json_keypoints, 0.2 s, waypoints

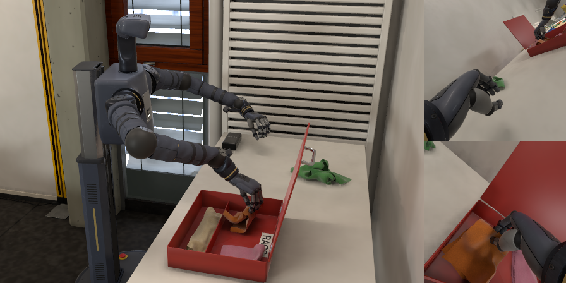R 539 -352 882, 12 -2 -99, 97 -19 12, 0, tips 15 43 124, 21 56 126, 4 54 125, -13 48 122, -27 50 110. L 581 267 904, 26 -53 -81, -50 64 -58, 18, tips 15 -30 124, 21 -63 125, 4 -63 125, -12 -64 121, -28 -66 109. Base. Camera 482 -1881 1747, -5 92 -38, 100 6 0
{"right": {"points": [524.3, -349.5, 1001.0, 529.0, -349.9, 880.7, 548.4, -353.8, 883.1], "thumb": [14.7, 42.6, 123.8], "index": [20.7, 56.3, 126.0], "middle": [3.6, 53.7, 125.3], "ring": [-12.7, 48.4, 122.1], "little": [-27.1, 50.4, 109.5]}, "left": {"points": [550.6, 331.3, 1000.4, 571.9, 279.4, 892.7, 590.9, 255.2, 914.7], "thumb": [14.9, -30.3, 124.3], "index": [21.0, -63.2, 125.1], "middle": [3.9, -63.0, 124.8], "ring": [-12.3, -63.7, 121.4], "little": [-27.7, -65.8, 109.5]}, "base": [0.0, 0.0, 0.000]}

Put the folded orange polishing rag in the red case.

{"right": {"points": [535.8, -350.8, 991.3, 540.1, -351.9, 870.9, 559.6, -355.8, 873.3], "thumb": [18.4, 67.3, 111.9], "index": [19.7, 39.6, 119.3], "middle": [4.3, 46.7, 121.9], "little": [-27.0, 50.3, 109.5]}, "left": {"points": [550.7, 331.6, 1000.1, 571.9, 279.6, 892.4, 590.9, 255.4, 914.5], "thumb": [14.8, -30.4, 124.3], "index": [21.0, -63.4, 125.1], "middle": [3.9, -62.7, 125.1], "ring": [-12.3, -63.7, 121.5], "little": [-27.9, -66.2, 109.4]}}
